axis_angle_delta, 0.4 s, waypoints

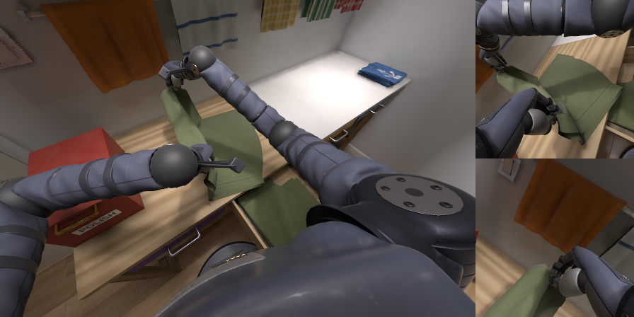R 721 -46 384, 31 25 -92, 88 29 37, 0, tips 16 47 121, 19 62 126, 4 58 125, -13 53 122, -27 55 109. L 375 -54 307, 0 0 -100, -90 43 0, 0, tips 13 -58 117, 23 -57 126, 3 -51 124, -12 -48 122, -27 -51 109. Base. Head -25 55. Camera 116 -31 724, 52 -24 -82, -42 -91 0

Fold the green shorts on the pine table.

right position: 0.1 -0.7 -0.4; thumb: 0.3 2.3 -1.3; index: 0.1 -2.2 -0.9; middle: 0.1 -1.0 -0.5; ring: 0.0 0.0 0.0; little: 0.0 0.0 0.0
left position: 0.0 -0.5 -0.3; rotation: 0.00 0.03 -1.00 0.5; thumb: 0.7 -1.4 -1.0; index: -0.3 2.2 -1.0; middle: 0.2 0.6 -0.3; ring: 0.0 -0.1 0.0; little: 0.0 0.0 0.0
base: 0.0 0.0 0.0
